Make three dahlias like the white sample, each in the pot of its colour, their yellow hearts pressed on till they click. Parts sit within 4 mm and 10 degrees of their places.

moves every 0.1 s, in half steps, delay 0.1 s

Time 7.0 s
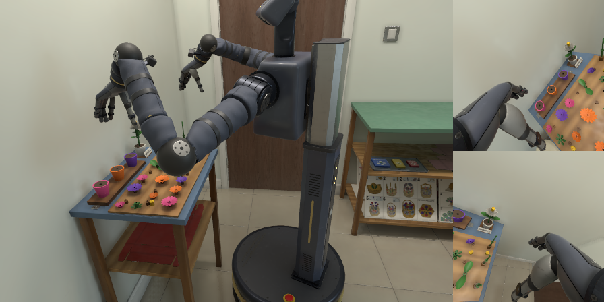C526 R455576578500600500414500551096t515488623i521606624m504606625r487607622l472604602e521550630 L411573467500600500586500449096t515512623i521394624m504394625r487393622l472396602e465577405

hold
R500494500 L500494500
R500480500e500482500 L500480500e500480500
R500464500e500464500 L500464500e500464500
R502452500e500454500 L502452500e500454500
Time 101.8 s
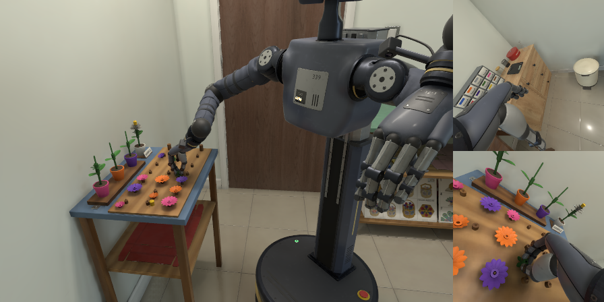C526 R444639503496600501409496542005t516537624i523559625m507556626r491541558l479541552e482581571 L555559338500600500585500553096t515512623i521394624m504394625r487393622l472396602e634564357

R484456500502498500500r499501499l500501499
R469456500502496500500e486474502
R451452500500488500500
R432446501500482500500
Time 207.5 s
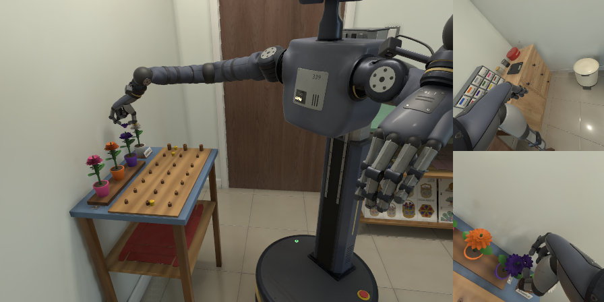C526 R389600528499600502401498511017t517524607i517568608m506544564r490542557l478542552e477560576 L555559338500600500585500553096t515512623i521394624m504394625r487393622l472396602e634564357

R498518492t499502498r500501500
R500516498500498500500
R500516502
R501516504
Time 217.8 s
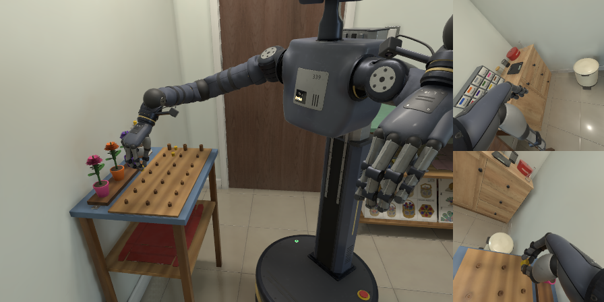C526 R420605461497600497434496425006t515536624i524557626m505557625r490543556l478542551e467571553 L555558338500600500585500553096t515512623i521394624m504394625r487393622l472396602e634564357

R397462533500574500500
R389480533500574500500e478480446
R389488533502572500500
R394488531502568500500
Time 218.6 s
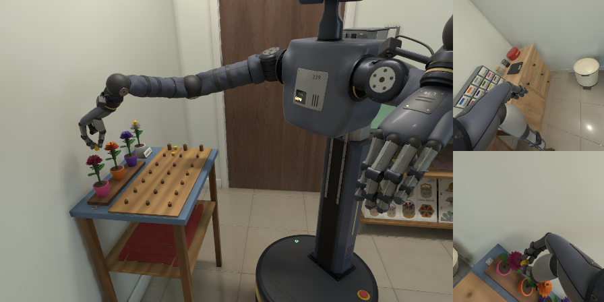C526 R382595473496600500400496506006t515536624i524557626m505557625r490543556l478542551e461564531 L554559338500600500585500553096t515512623i521394624m504394625r487393622l472396602e634564357

hold
hold
hold
hold
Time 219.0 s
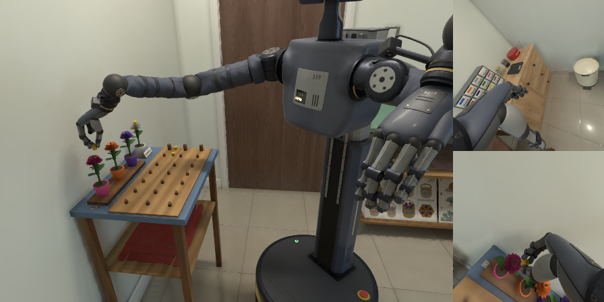C526 R381595473496600501400496508006t515536624i524557626m505557625r490543556l478542551e461564530 L555559338500600500585500553096t515512623i521394624m504394625r487393622l472396602e634564357

R500500500
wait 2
R494506491498500500500
R487514483
R490516484
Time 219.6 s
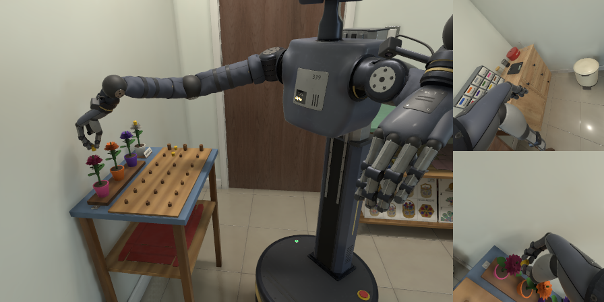C526 R380597471496600500400496508006t515536624i524557626m505557625r490543556l478542551e461564528 L555558338500600500585500553096t515512623i521394624m504394625r487393622l472396602e634564357

R496514493
R498512500
R500512502
R500514500t502521492
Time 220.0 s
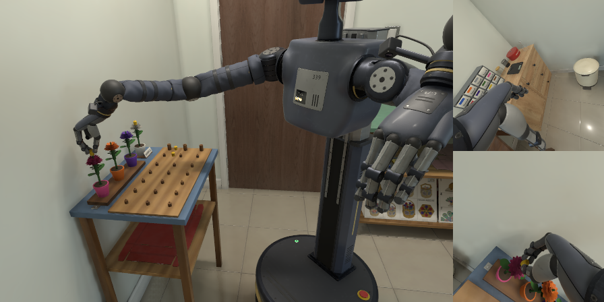C526 R380599470496600500400496508006t515536624i524557626m505557625r490543556l478542551e461565527 L555559338500600500585500553096t515512623i521394624m504394625r487393622l472396602e634564357

R500514500
hold
hold
hold
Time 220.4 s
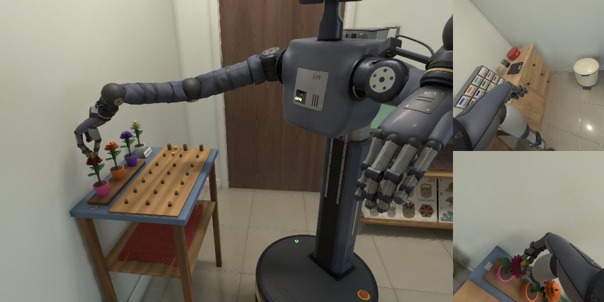C526 R380601470496600500400496508006t515536624i524557626m505557625r490543556l478542551e461566527 L555559338500600500585500553096t515512623i521394624m504394625r487393622l472396602e634564357

R500506500
R500510500
R500514500
R500518502
R500522502500500498500
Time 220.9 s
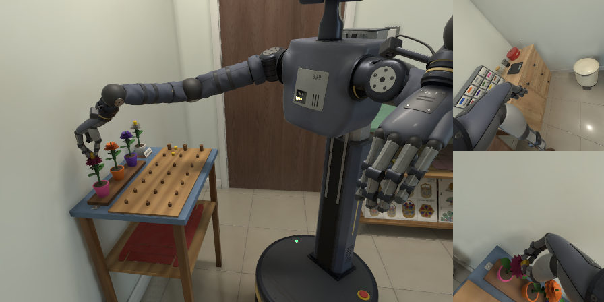C526 R380602470495600500400495508006t515536624i524557626m505557625r490543556l478542551e461566527 L555559338500600500585500553096t515512623i521394624m504394625r487393622l472396602e634564357

R500526502
R499530502
R499532502
R499532502
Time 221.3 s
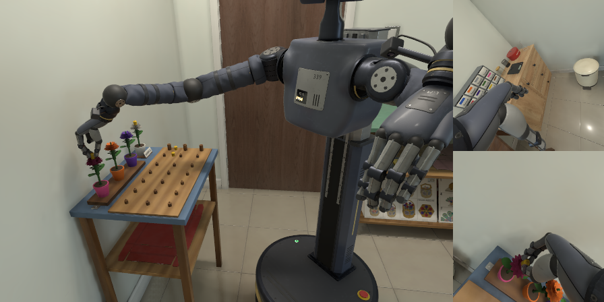C526 R380602470495600499400495508006t515536624i524556626m505557624r490543556l478542551e461567527 L555558338500600500585500553096t515512623i521394624m504394625r487393622l472396602e634564357

hold
hold
R497522503
R497514503
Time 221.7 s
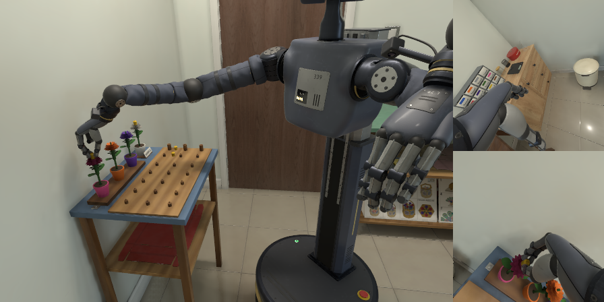C526 R380602470495600499400495508006t514536624i524556626m505557624r490543556l478542551e461567527 L555559338500600500585500553096t515512623i521394624m504394625r487393622l472396602e634564357

R497506503
R499498502t502516494i498491497m500493497
R500496500t501506498i499497499m500497499
R500496500t500499500i500501500m500501500
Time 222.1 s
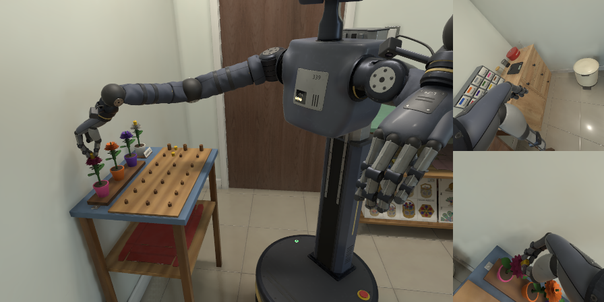C526 R379602470496600500400496508007t515535624i524557626m505558625r490543556l478542551e461566527 L555559338500600500585500553096t515512623i521394624m504394625r487393622l472396602e634564357

R500494500t500498500i500502500m500502500
R500494500t500497500i500503500m500503500
R500494500t500496500i500504500m500504500
R500496500t500493500i500509499m500508500r500498504l500498504
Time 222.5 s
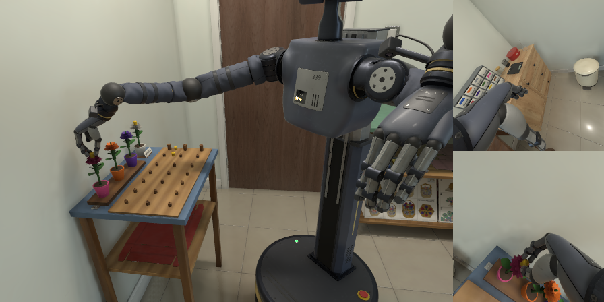C526 R379601470496600500400496508014t514532624i524561626m505561625r490543556l478542551e461566527 L555558338500600500585500553096t515512623i521394624m504394625r487393622l472396602e634564357

Ri500507499m501506500r500499504l500499503
R500498500r500498507l501498505
Rt501499500r500500504l500500503
Rr500500503l500500503
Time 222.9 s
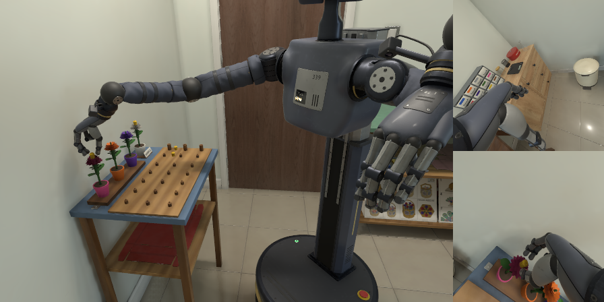C526 R379600470496600500400496508026t515526624i524568625m506567625r490541562l478540556e461566527 L555559338500600500585500553096t515512623i521394624m504394625r487393622l472396602e634564357

Rr500500502l500500502
Rr500500502
R502496501r500500502l501500501
R503474505l501500501
R509452512r500499501
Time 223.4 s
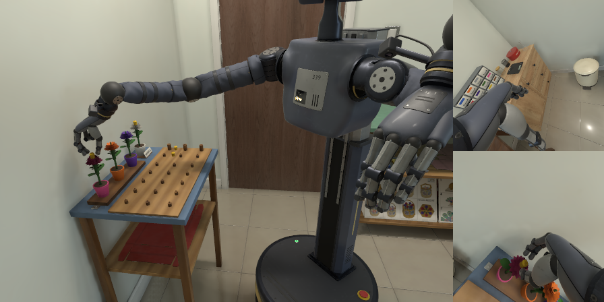C526 R380600470496600500400497508026t515526624i524568625m506567625r490541565l478540558e461565527 L555559338500600500585500553096t515512623i521394624m504394625r487393622l472396602e634564357

R524444537l500499501e498480550
R541452564
R555470585
R562492596
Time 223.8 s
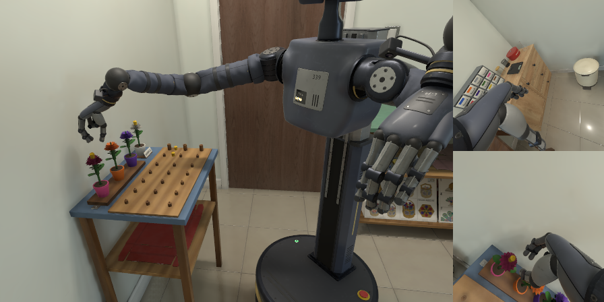C526 R386589480496600499400496508026t515526624i524568625m506567625r490540566l478539559e462563543 L555559338500600500585500553096t515512623i521394624m504394625r487393622l472396602e634564357

R562520596
R558544590
R558556588
R558560588e557482603
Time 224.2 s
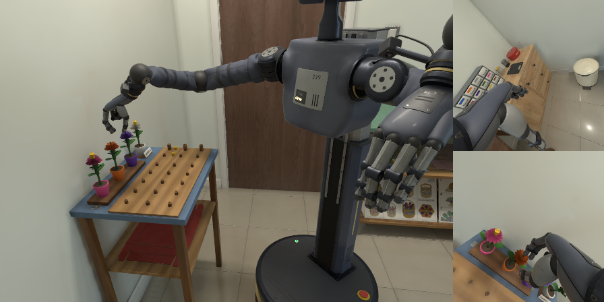C526 R399594500496600500400496508026t515526624i524568625m506567625r490540566l478539559e472565566 L555559338500600500585500553096t515512623i521394624m504394625r487393622l472396602e634564357

R558560588
R558558588
R557558587
R557558587
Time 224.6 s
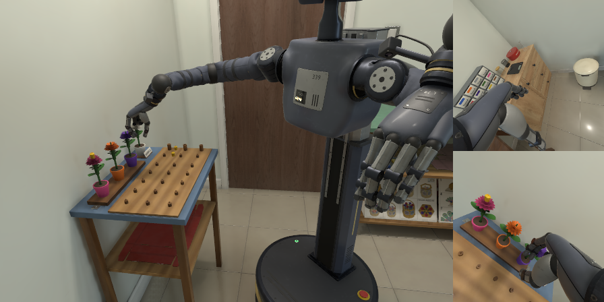C526 R411607519496600500400496508026t515526624i524568625m506567625r490540566l478539559e486556586 L555558338500600500585500553096t515512623i521394624m504394625r487393622l472396602e634564357

R557558587
R557556585
R554556583
R551552578502500500500
